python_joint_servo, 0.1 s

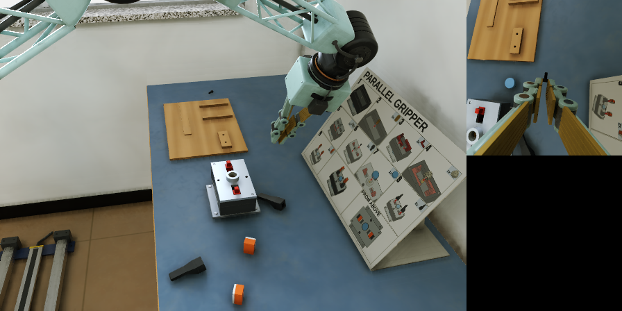R joints -12 57 62 26 73 -85, 930 330 111, -25 38 -89, 96 -2 -27, 8. Torso joints 22. Camera 628 -513 710, 16 78 -60, 98 -20 1
arm.servo_j([-0.201, 1.002, 1.078, 0.460, 1.278, -1.481])
arm.gripper.move(0.008)
torso.move(0.022)

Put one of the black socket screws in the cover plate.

arm.servo_j([-0.151, 1.015, 1.087, 0.564, 1.353, -1.195])
arm.gripper.move(0.004)
